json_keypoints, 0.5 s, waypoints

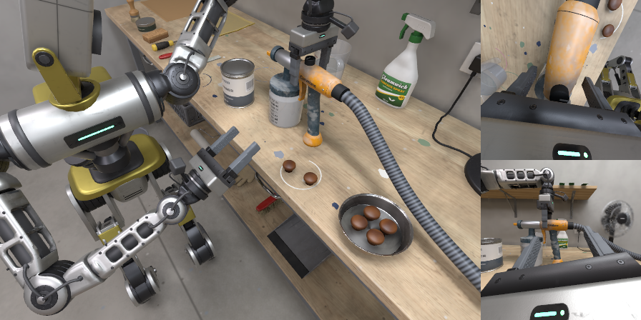R 282 257 1045, -5 91 41, 97 -5 24, 81. L 206 516 1075, 1 -1 -100, -2 -100 1, 86. Camera 654 22 1457, -58 35 -73, 56 83 -4
{"right": {"points": [288.2, 147.1, 996.1, 233.4, 259.2, 1033.1, 331.1, 253.8, 1056.8]}, "left": {"points": [204.7, 516.7, 1194.9, 205.3, 463.0, 1075.3, 207.3, 568.6, 1074.6]}}

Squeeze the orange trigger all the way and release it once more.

{"right": {"points": [288.0, 147.0, 996.0, 233.3, 259.1, 1033.1, 330.9, 253.8, 1056.8]}, "left": {"points": [198.7, 506.2, 1265.6, 199.1, 452.6, 1146.0, 201.1, 558.2, 1145.3]}}
